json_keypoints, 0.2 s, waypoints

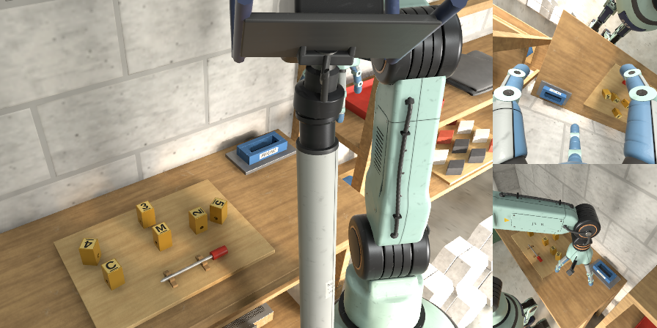R 307 -159 338, 0 0 -100, 0 100 0, 142, tips 0 -82 147, 71 41 147, -71 41 147. Base. Camera -377 557 904, 64 -45 -62, -56 -83 3
{"arm": {"points": [307.0, -158.6, 458.1, 307.0, -239.7, 338.1, 307.0, -77.6, 338.0], "thumb": [0.0, -81.8, 146.7], "index": [70.7, 40.8, 146.7], "middle": [-70.7, 40.7, 146.7]}, "base": [0.0, 0.0, 0.000]}

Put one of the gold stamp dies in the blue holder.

{"arm": {"points": [309.5, -150.7, 451.1, 305.3, -224.7, 331.1, 313.7, -76.7, 331.1], "thumb": [0.0, -70.3, 146.7], "index": [61.2, 35.3, 146.8], "middle": [-61.2, 35.3, 146.8]}, "base": [0.0, -0.1, 0.000]}
